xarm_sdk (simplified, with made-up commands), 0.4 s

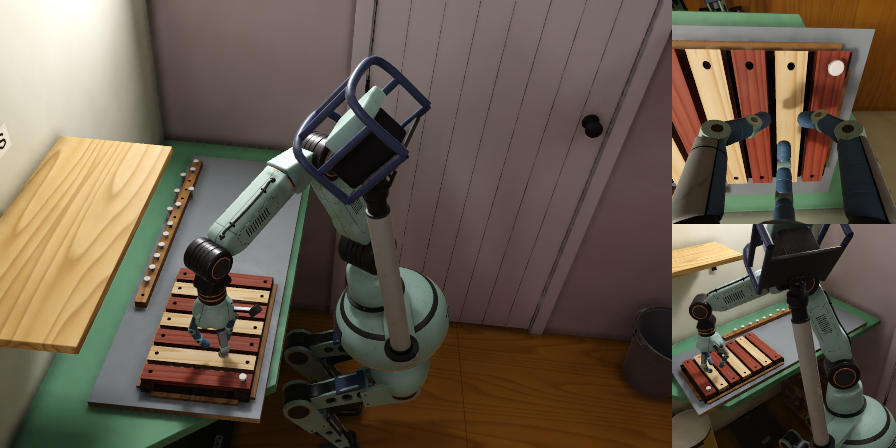R 340 330 98, -3 4 -100, 58 81 1, 36, tips 0 -26 146, 23 13 146, -23 13 146. Base. Camera 181 1256 1262, -7 -76 -65, -100 3 6
arm.set_servo_cartesian([340.1, 329.7, 98.0, 179.2, -2.6, 144.4])
arm.set_gripper_position(217)
arm.move_thumb(0.0, -25.7, 146.3)
arm.move_index(22.7, 13.2, 146.5)
arm.move_middle(-22.9, 13.4, 146.4)
base.move(0.0, 0.0, 0.0)

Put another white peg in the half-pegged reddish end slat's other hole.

arm.set_servo_cartesian([402.2, 258.9, 94.2, 179.7, -1.6, 144.4])
arm.set_gripper_position(219)
arm.move_thumb(0.0, -26.4, 146.4)
arm.move_index(23.2, 13.2, 146.7)
arm.move_middle(-22.6, 13.3, 146.5)
base.move(-0.2, 0.0, 0.0)
